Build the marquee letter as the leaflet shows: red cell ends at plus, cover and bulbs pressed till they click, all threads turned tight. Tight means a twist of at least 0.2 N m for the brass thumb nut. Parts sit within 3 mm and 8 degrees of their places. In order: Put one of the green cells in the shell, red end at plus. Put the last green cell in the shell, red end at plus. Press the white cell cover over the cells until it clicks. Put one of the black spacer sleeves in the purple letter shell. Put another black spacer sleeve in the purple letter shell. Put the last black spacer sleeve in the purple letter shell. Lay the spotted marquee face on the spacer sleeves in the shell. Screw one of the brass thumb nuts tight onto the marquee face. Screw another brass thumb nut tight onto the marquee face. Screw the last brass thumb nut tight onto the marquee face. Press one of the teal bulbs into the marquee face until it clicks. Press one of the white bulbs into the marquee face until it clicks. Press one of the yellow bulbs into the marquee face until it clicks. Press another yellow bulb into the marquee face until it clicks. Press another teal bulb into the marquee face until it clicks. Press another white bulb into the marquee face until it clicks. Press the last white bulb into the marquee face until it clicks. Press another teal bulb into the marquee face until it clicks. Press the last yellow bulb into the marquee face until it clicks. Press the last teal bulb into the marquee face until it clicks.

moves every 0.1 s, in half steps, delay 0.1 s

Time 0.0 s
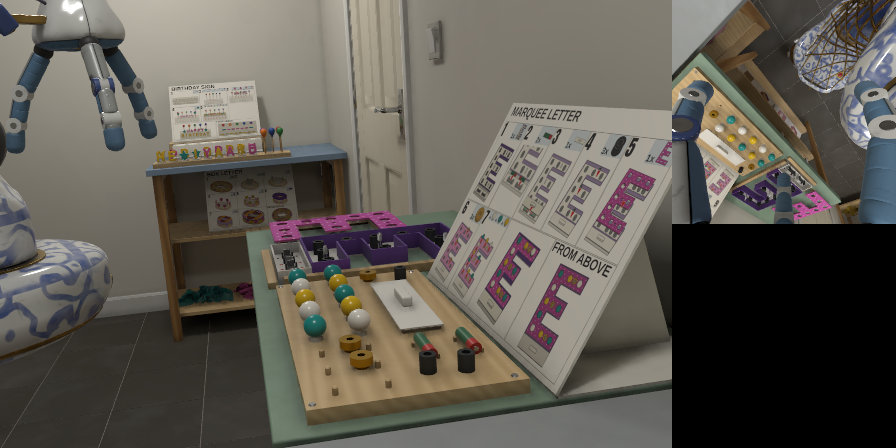C512 R434508428500600500446500584142t500418647i571541647m429541647e362426461

hold
B503501500
B511502500
B522504500
B532506499
B539507499
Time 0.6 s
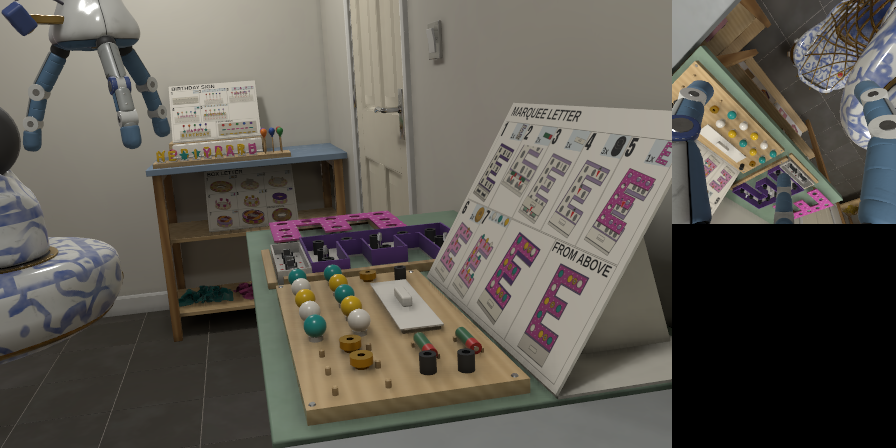C512 R439508432500600500446500584142t500418647i571541647m429541647e365426464

B543508499
B545508500
B542507500
B536506500
B527505499
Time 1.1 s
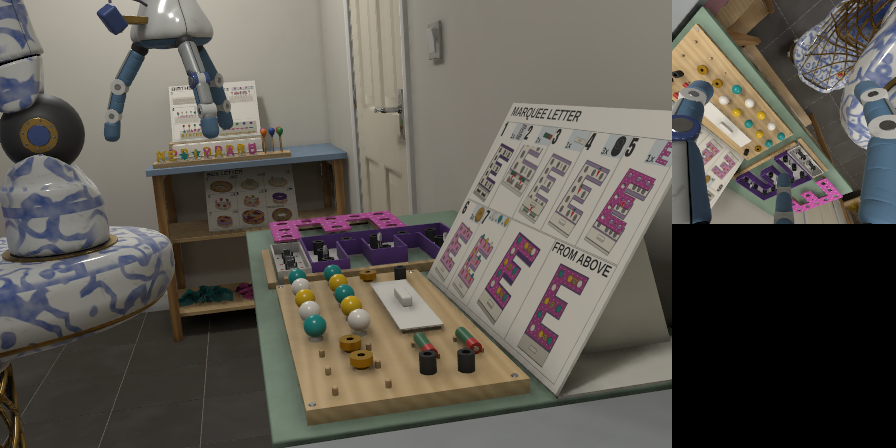C512 R455508448500600500446500584142t500418647i571541647m429541647e382426479

B517503499
hold
hold
hold
hold
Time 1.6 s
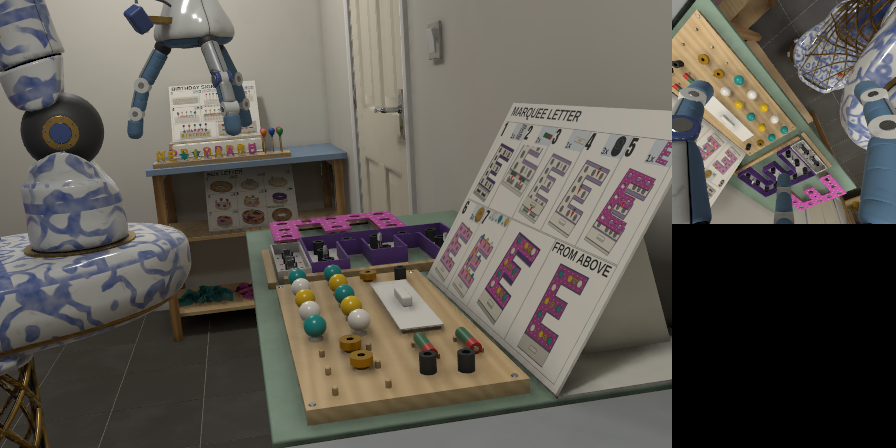C512 R459508451500600500446500584142t500418647i571541647m429541647e387426484

hold
hold
R504500498500504500500t500504500i496498500m504498500
R507502496500508500500t500510500i492495500m508495500
R515504494500514500500t500512500i490494500m510494500
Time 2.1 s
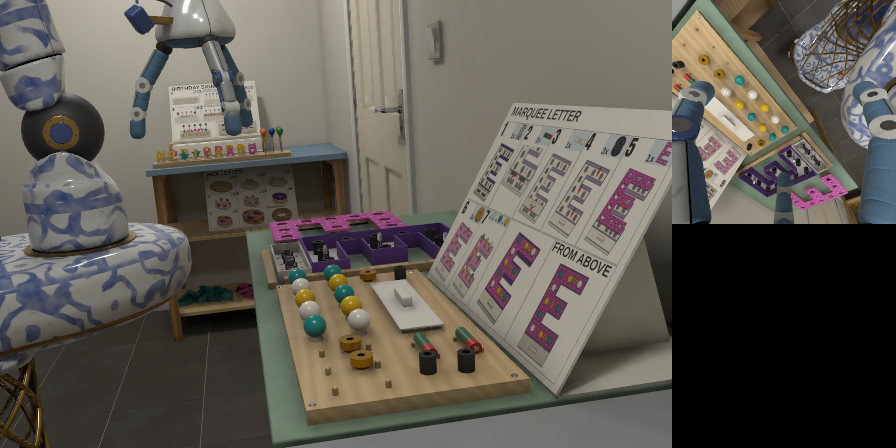C512 R460508451500600500448500585141t500421647i568539647m432539647e388426484

R522506491500520500500t500510500i491495500m509495500
R531512486500528500500t500507500i491495500m509495500
R538518482500534500500t500505500i491495500m509495500
R543522482500540500500t500505500i491495500m509495500
R546524480499544498500t500506500i491495500m509495500
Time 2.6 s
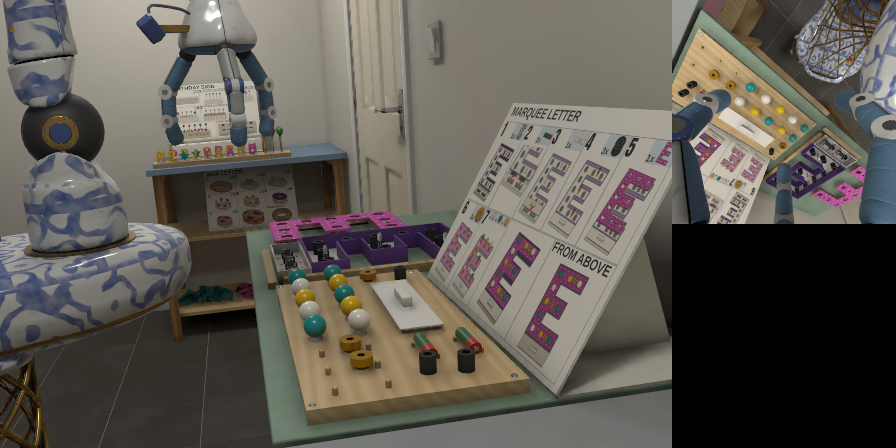C512 R467512448499600500469499595109t500435647i553531647m447531647e399425487

R548526479499544498500t500507500i491495500m509495500
R548528479499546498500t500508500i490494500m510494500
R547530478499546498500t500508500i490494500m510494500
R547532478499544498500t500508500i490494500m510494500
R548534479500544500500t500508500i490494500m510494500
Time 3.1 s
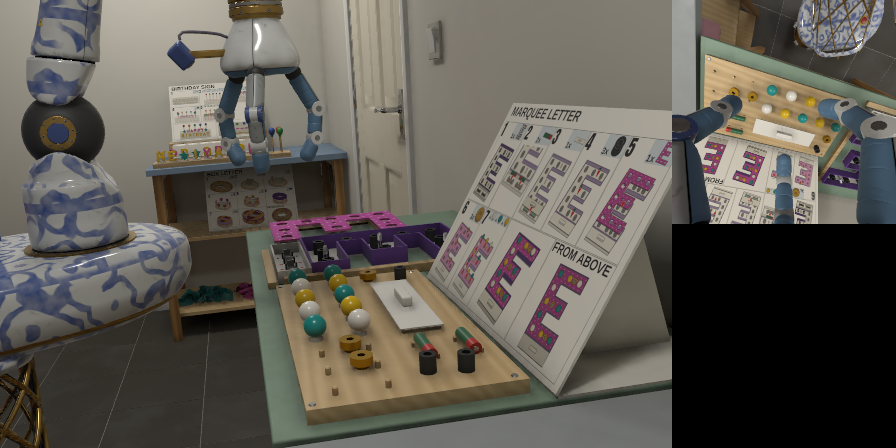C512 R480519442500600500510500599079t500447647i539522647m461522647e420428492

R549534481500544500500t500508500i489494500m511494500
R550536478499546498500t500511499i489494499m511494499
R548536479499546498500t500512499i495497499m505497499
R547536478499544498500t500512500i495497500m505497500
R547538478499544498500t500512500
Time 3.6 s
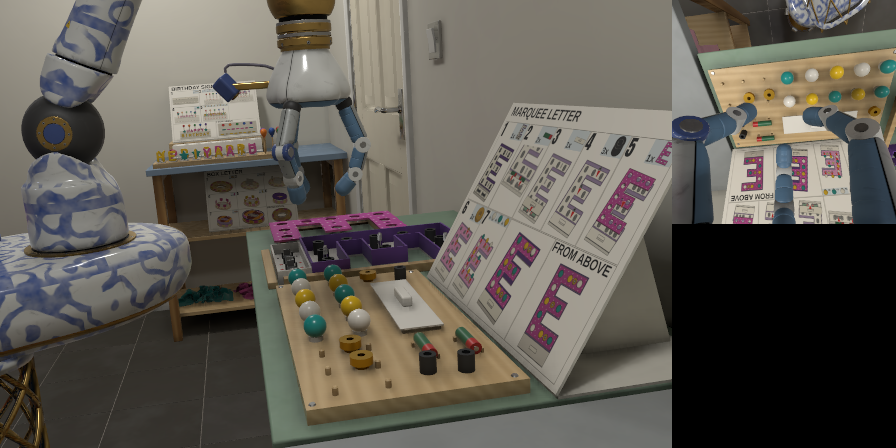C512 R492529437499600501549500587048t500463646i526515646m474515646e440436493

R548538479499544498500t500502500i496498499m504498499
R548538479499546498500t500509497i485491494m515491494
R548540479499544498500t500504500i499500500m501500500e556548495
R548542479499546498500t500507499i494496498m506496498
R548540479499544498500t500498502i507504503m493504503
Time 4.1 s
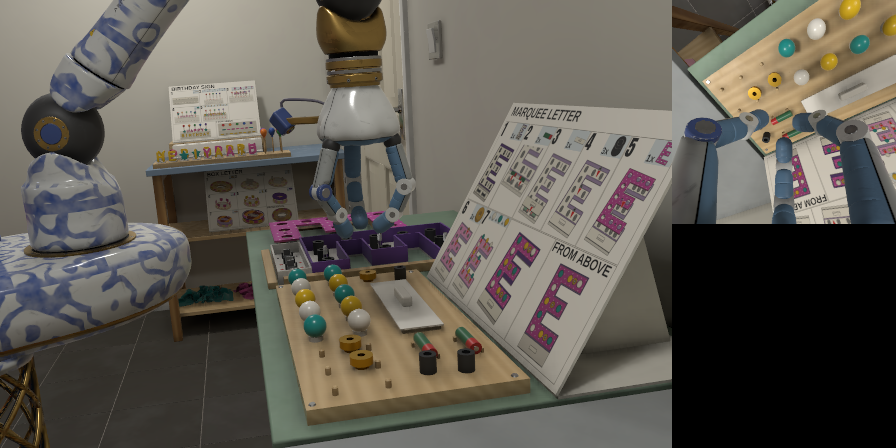C512 R505539431499600500580500560027t500474646i517510645m483510645e456447491

R548542479499544498500t500499501
R543542479499542498500
R541544483499540498500
R531542486501532497500
R526544489501524497500
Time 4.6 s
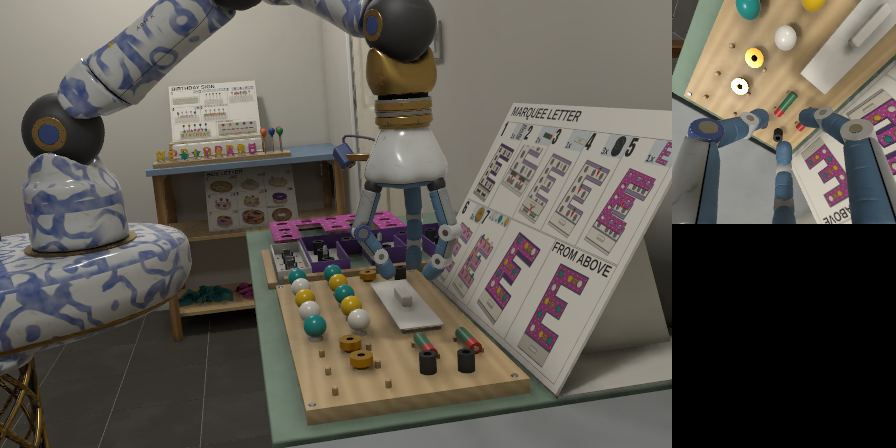C512 R517551426499600500597501526036t500474647i522513647m477513647e468461487

R518542491499516498500
R512538496499510498500
R504530500
R502524499e508516503
R499518498
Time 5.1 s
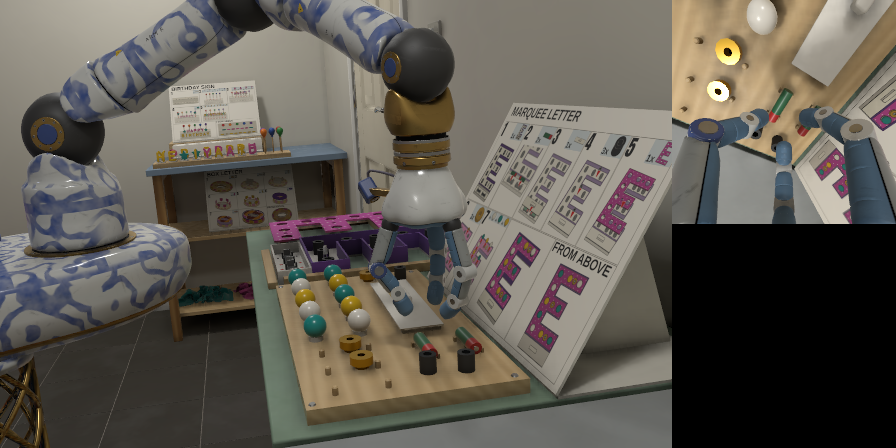C512 R520560425500600500599500515036t500474647i523513647m477513647e472469484

R500510500
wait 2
R500500500
hold
R500502500
R498510501
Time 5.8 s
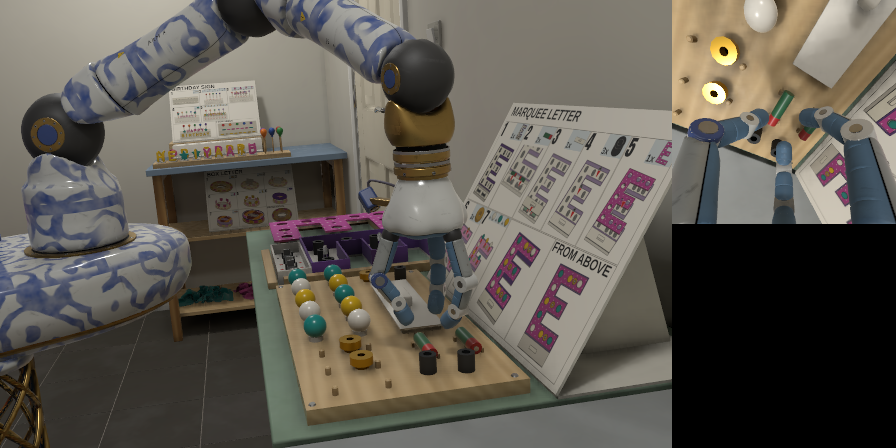C512 R520562425501600500599499515036t500474647i523513647m477513647e473470484

R498518501
R498526501
R500532500t500503500i497498500m503498500
R500532500t500508500i492496500m508495500
R500524500t500505500i496498499m504498499
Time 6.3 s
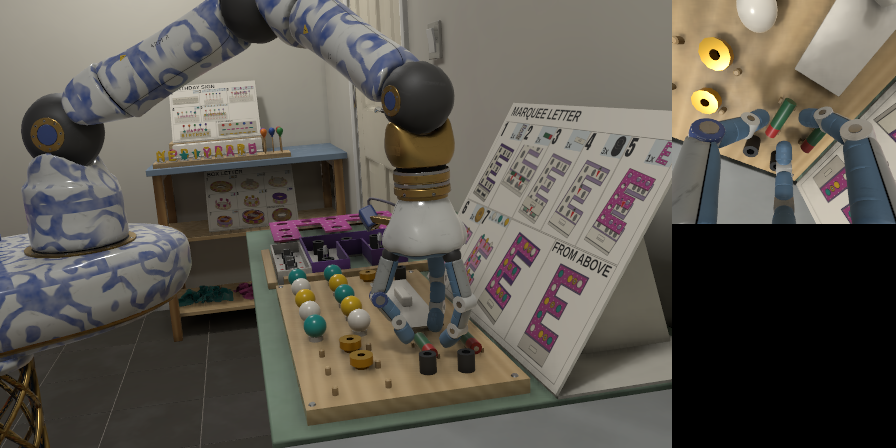C512 R520569425500600500599500515033t500476647i521512647m479512647e474473484

R500514500498500501500t500506498i492495497m508496497
Rt500502500i498498500m503499500
Rt500499501i497498501m503498501
Ri498498501m502498501
Rt500504498i497498498m503497498
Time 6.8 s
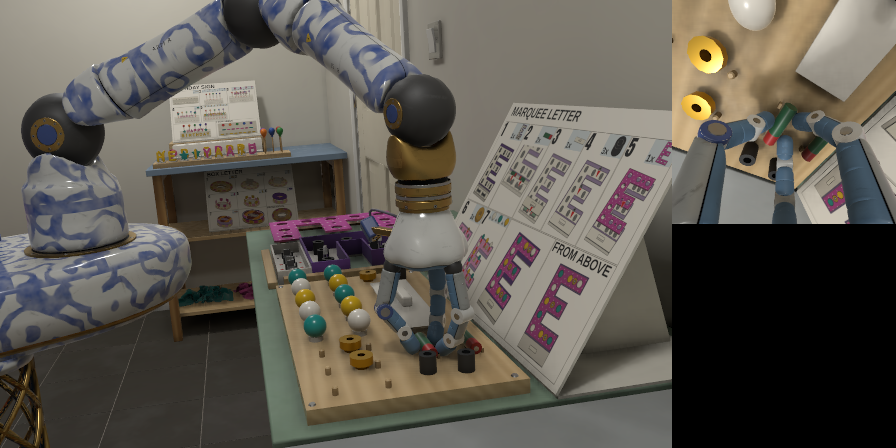C512 R520571425500600499599500515020t500480647i515509647m486510647e475474484

Rt500511495i489493493m510493493
Rt500517492i483489488m517489488
Rt500517492i484489489m516489489
Ri488490492m512490492
R500496500
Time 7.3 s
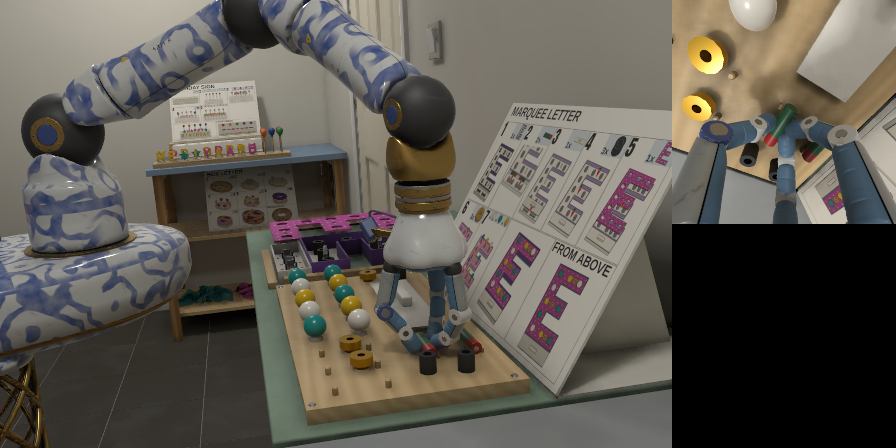C512 R520571425500600500599500515007t500483646i506507642m494507642e475474484

R501486502
R498474505
R492458520
R485446540
R474452570e474446561
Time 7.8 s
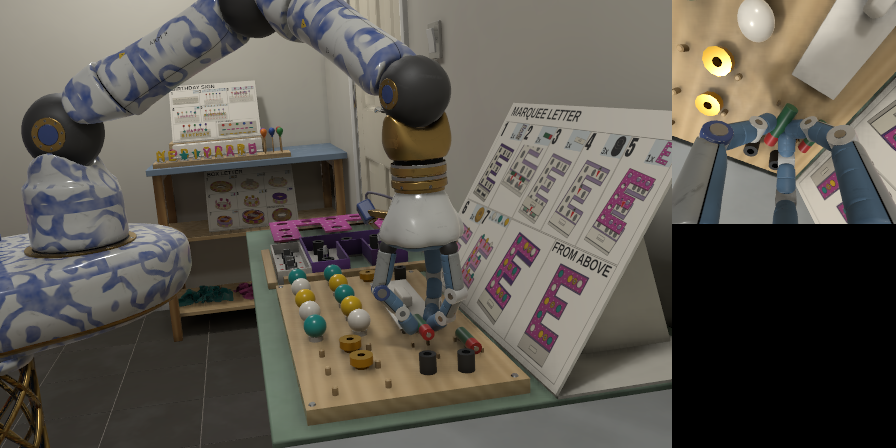C512 R519565428500600499599500515007t500483646i506507643m494507643e474471485

R465468593e468446576
R458484613e460446582
R454494619501500502500e454450581
R453500626e450454581
R452500624e444460575
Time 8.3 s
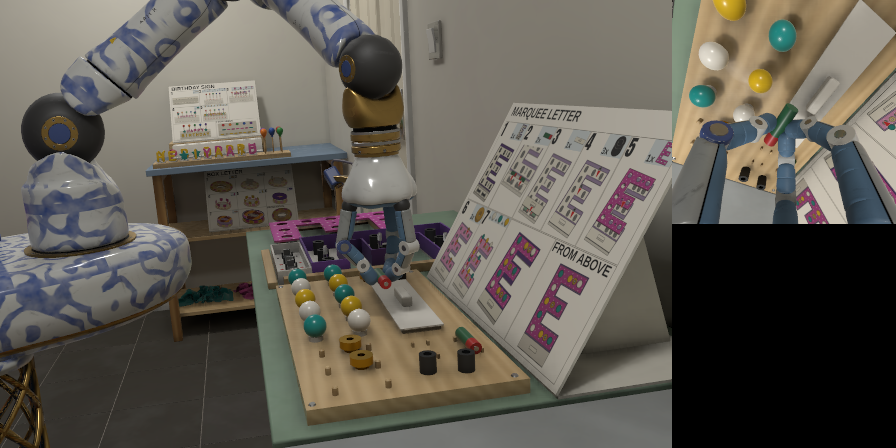C512 R509559454501600499599499515007t500483646i506507643m494507643e464456505

R451500625e440462570
R451500625e435466566
R452500624e434472560
R453502626e432476556
R453500622e431480550
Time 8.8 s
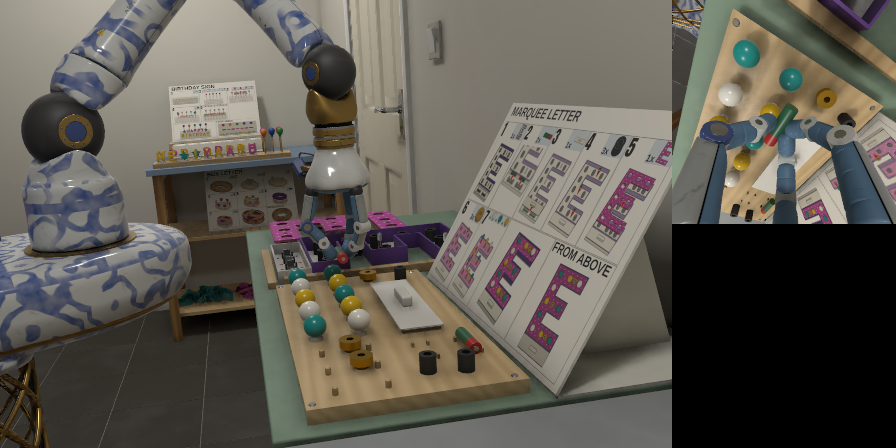C512 R496559487501600499599500515007t500483646i506507643m494507643e447446523

R452500624e429482546
R452500624e430488543
R454502624e436492541
R453510622e440500541
R454518619503500501500e447508541
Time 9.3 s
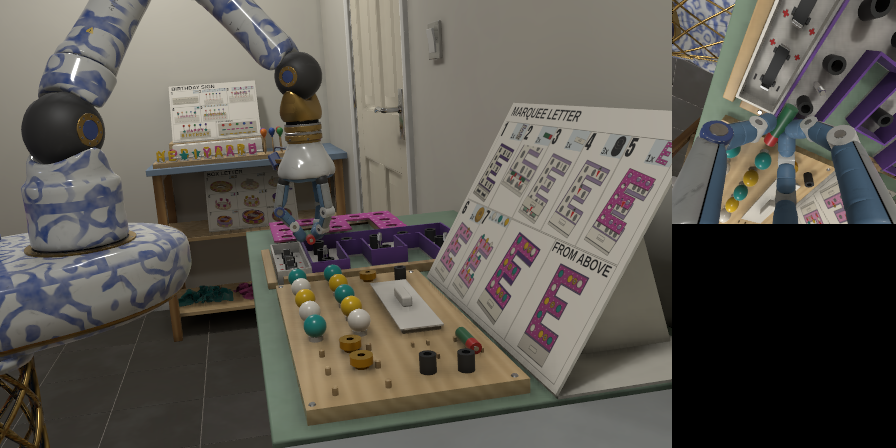C512 R484559519500600499599500515007t500483646i506507643m494507643e428441536

R457526608e459514542
R463528594
R475524568
R486516541
R494508519
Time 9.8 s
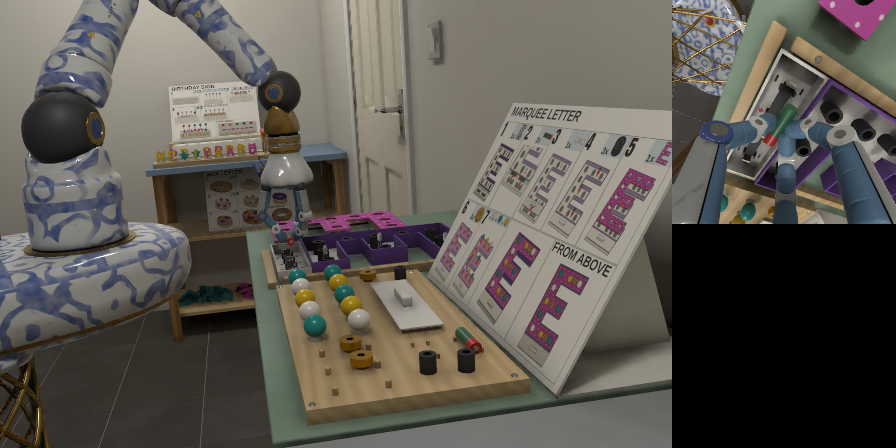C512 R474566543500600499599500515007t500483646i506507643m494507643e417445546

hold
hold
hold
hold
R495506496
R494512492498500501500
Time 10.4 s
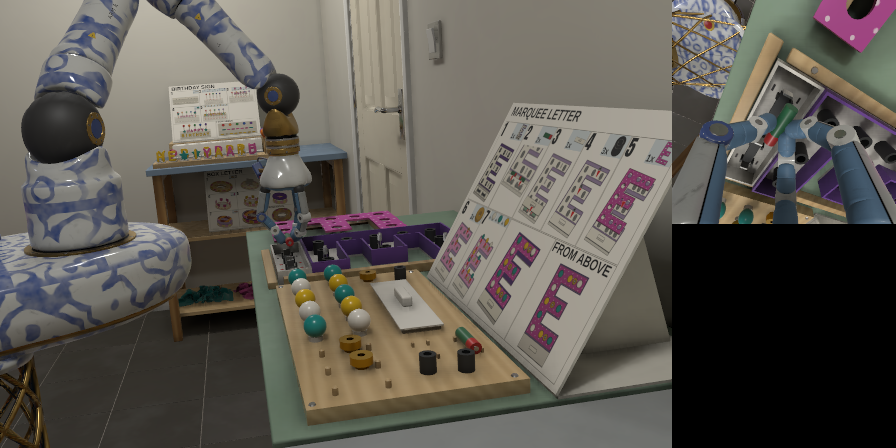C512 R474566544500600500599500515007t500483646i506507643m494507643e417445547

R495516494
R499518498
R500518500
R500514500
R498510501
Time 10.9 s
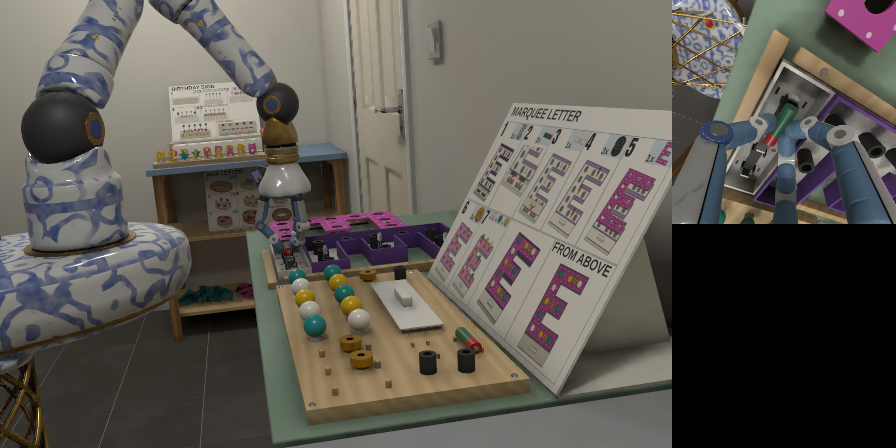C512 R473571543500600499599500515007t500483646i506507643m494507643e419447548

R499508503
R499506503
R501502502
hold
hold
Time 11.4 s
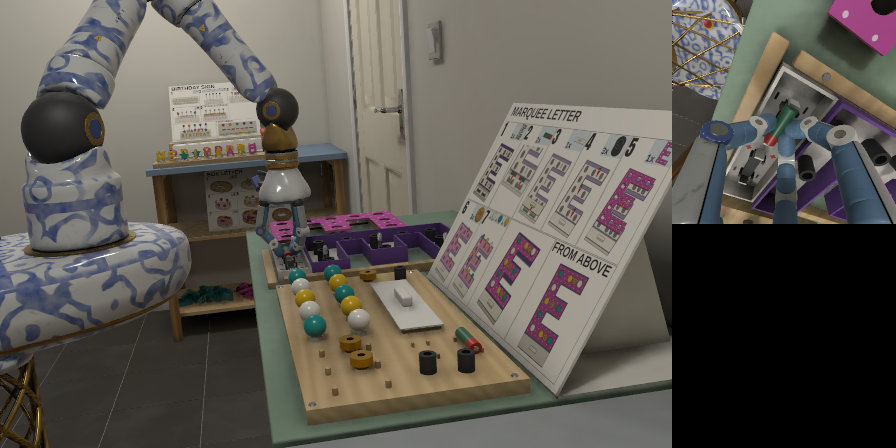C512 R473572544500600499599500515007t500483646i506506643m494507643e420448549

hold
Ri489491492
R500498500t500511494i494494495m506493495
R500494500t500503499i504499501m496499501
R500492500t500497501i511503504m488503504
R500486500t500496501i512504504m487504504
R501476497i511504503m489504503
R505458488i504502501m496502501
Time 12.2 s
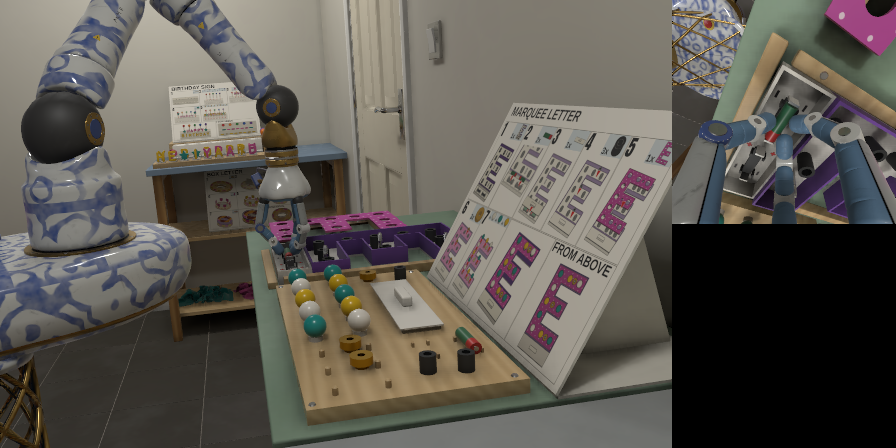C512 R473571544500600499599500515019t500481646i514509646m485509646e419447548

R511448478t500498500i503501500m498501500e478478480
R523454454t500495500i504502500m496502500
R534466432
R548480407
R553494395i501501500m499501500
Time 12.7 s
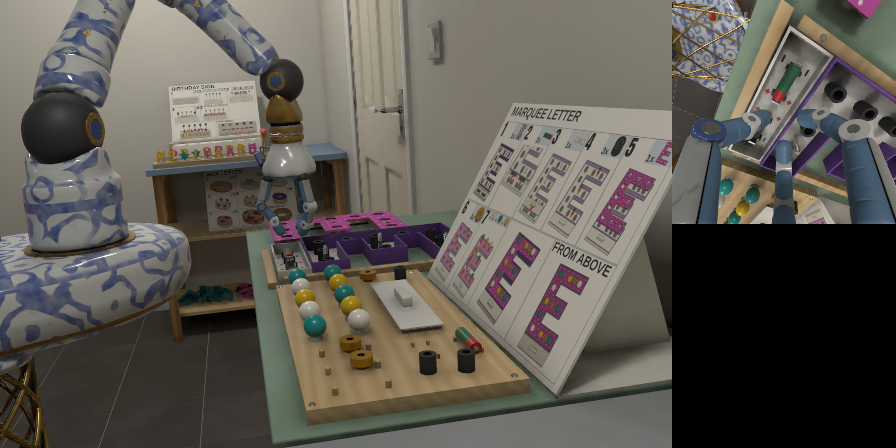C512 R478560535500600500599500515033t500475647i522512647m478512647e418442542

R556500387e569508473
R558500386e569514473
R558498386499502498500e570516465
R558500386e572518460
R556500387e572522457
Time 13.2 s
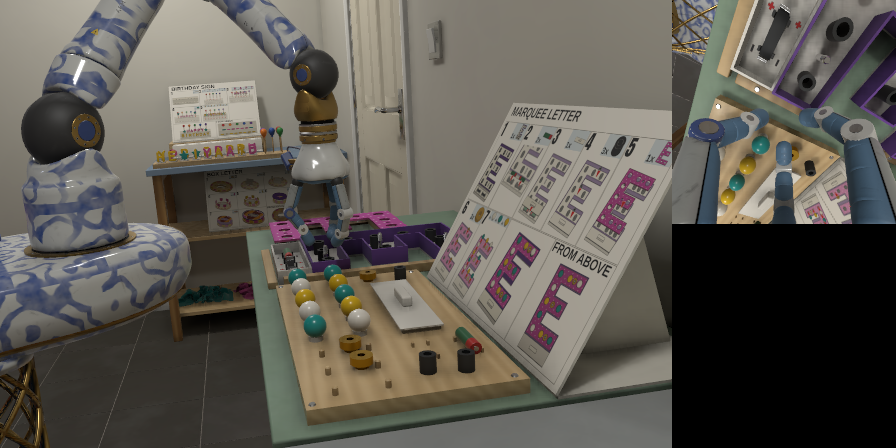C512 R492559506499600500599501515036t500474647i523513647m478513647e436444533

R558500386e572526453
R556500387e568530449
R556500387e567534442
R557498384e565536439
R558498386e560540434
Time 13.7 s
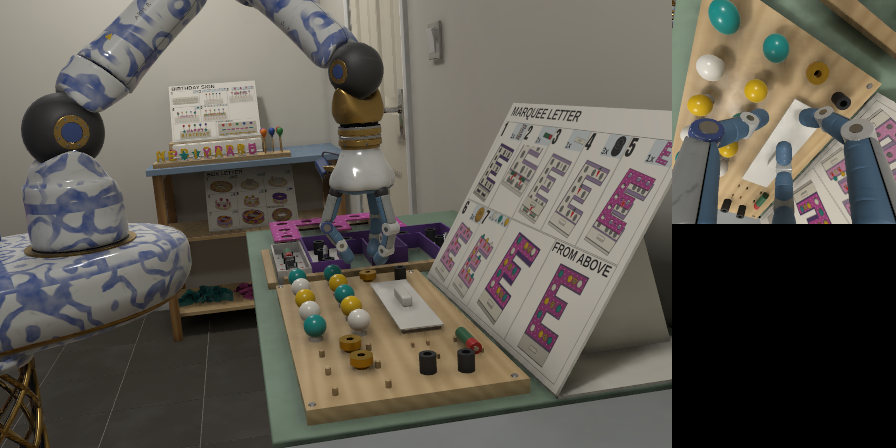C512 R507559476499600500599501514036t500474647i523513647m478513647e455451519

R556500387e558546429
R556502387e552550423
R557508389e549556418
R556514391e545562413
R550522401e537564415
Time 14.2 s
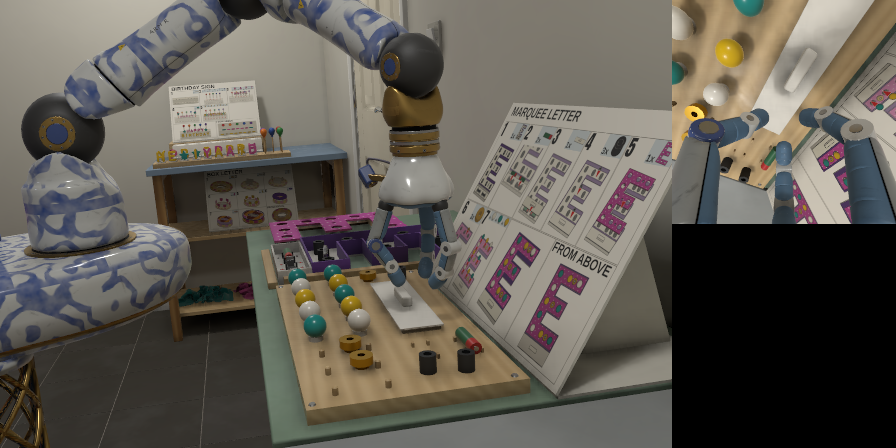C512 R522560447499600500599501514036t500474647i523513647m478513647e471465499

R542526417e526562425
R531522443
R521514466
R510506485
hold
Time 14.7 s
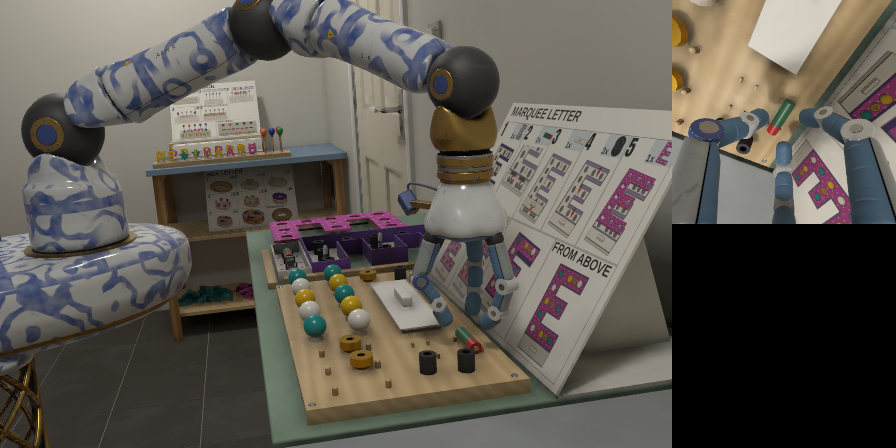C512 R532565427499600500599501514036t500474647i523513647m477513647e477479481

hold
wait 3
R501498502
hold
hold
hold
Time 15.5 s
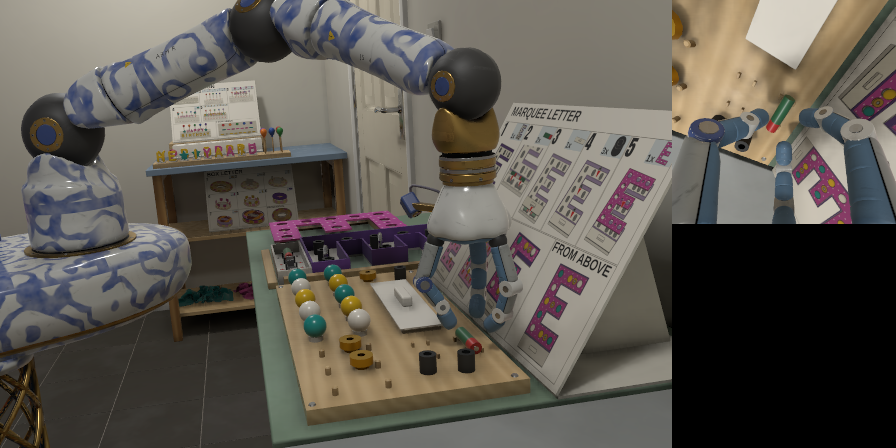C512 R532565427500600500599500514036t500474647i523513647m477513647e477479482

R500508500500498500500
R502514499
R502520499
R500520500t500503500i497499500m503499500
R498520501t500509500i492496500m507496500
R500516500t500505500i496498500m504498500
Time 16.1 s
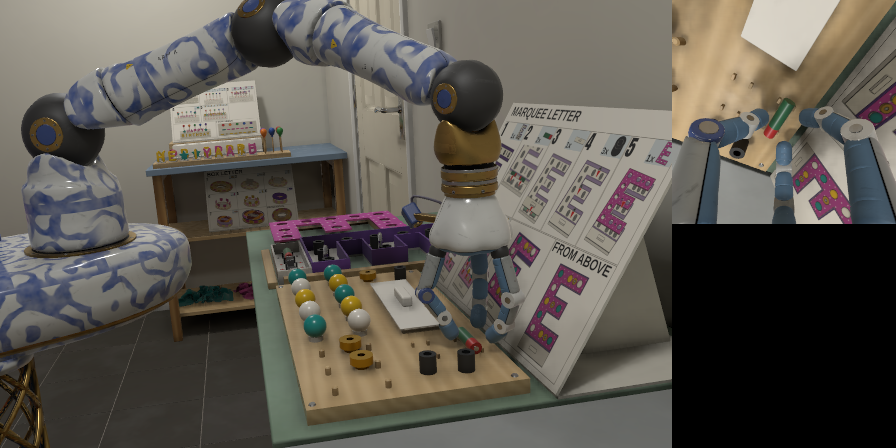C512 R533569427500600500599500515035t500475647i522513647m478513647e478481481

R500508500t500506498i492495497m507495497
R500502500t500511495i486491493m514491493
Rt500517492i480488488m520488488
Rt500516492
Rt500517492i489491492m512491492
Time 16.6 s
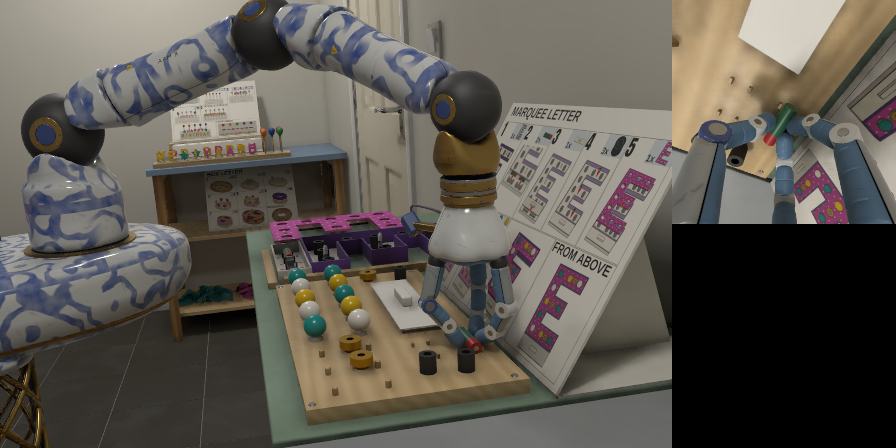C512 R532571427500600500599500515009t500482646i507506642m492506642e478482481

Rm510491493
hold
hold
hold
R503498501
R503488501
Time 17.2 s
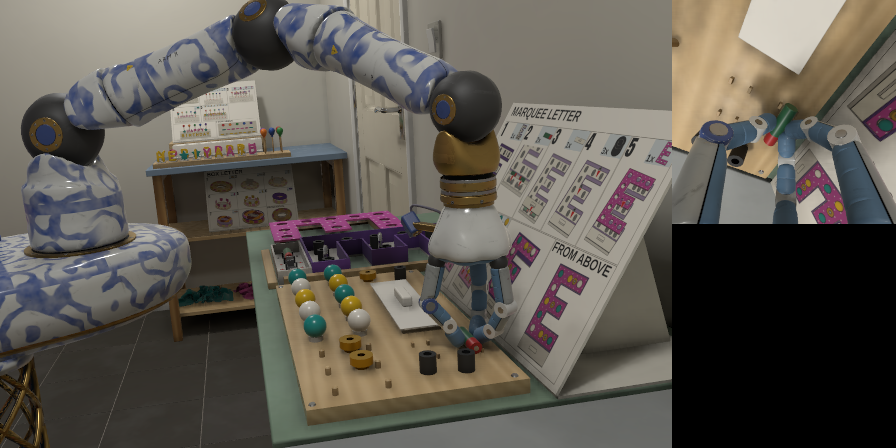C512 R532571427500600500599500515007t500483646i506507642m494507642e478482481

R499474503
R493456513500510500500
R483446527500526500500
R469452553501550502500e483450563
R454468576501570502500e480450587
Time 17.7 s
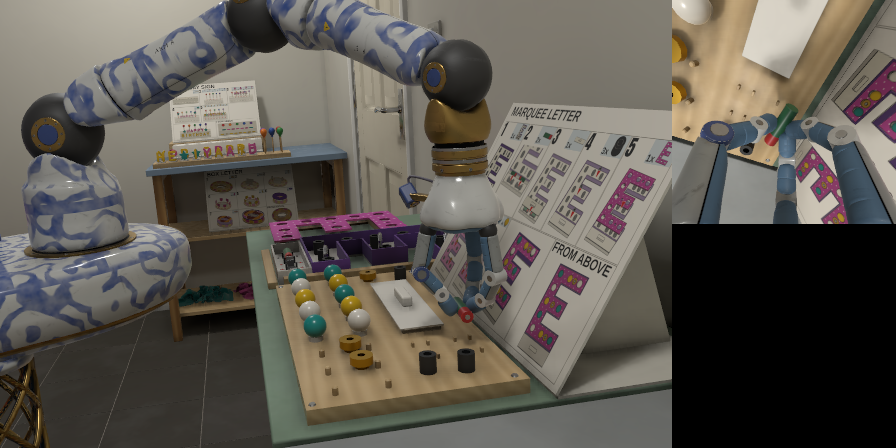C512 R530562431500600500600500502007t500484646i506507642m494507642e476476485

R441484599501590502500e474452606
R432494611501602502500e466458615
R430500616501608502500e459466619
R430500616501608502500e452474615
R430500616501608502500e446484612
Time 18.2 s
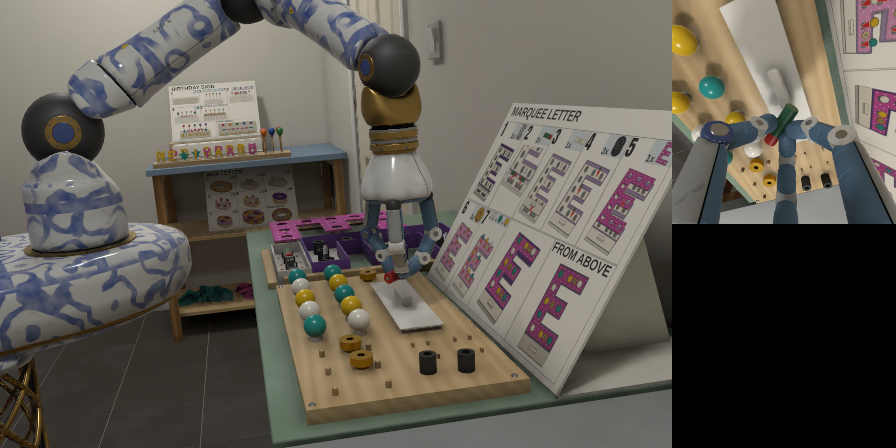C512 R514559458501600500567499426007t500484645i506507642m494507642e468463512

R430500616502608504500e439492611
R429500619502610504500e430498611
R429500619501610502500e421504607
R430502616501608502500e414512604
R430504616502608504500e406522601
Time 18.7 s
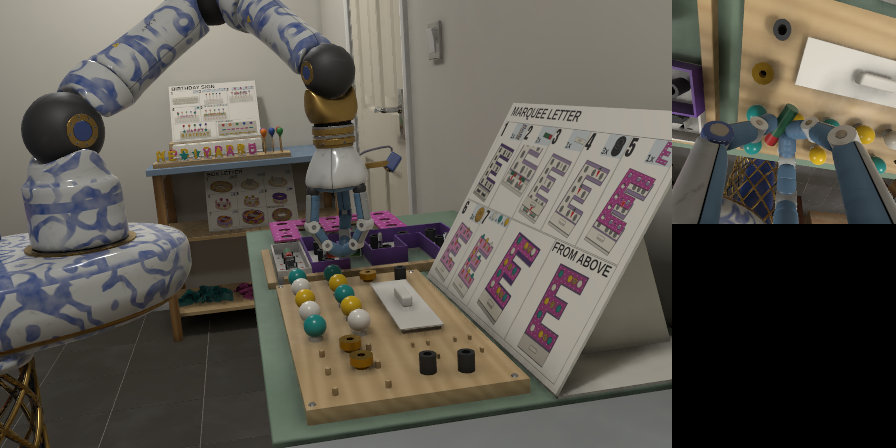C512 R496559488501600500475500403007t500484645i506507642m494507642e450461541

R430510616502608504500e398530594
R432516615501606502500e394538585
R437524603501596502500e399540571
R444530591501584502500e413540553
R461526563501560502500e438530533
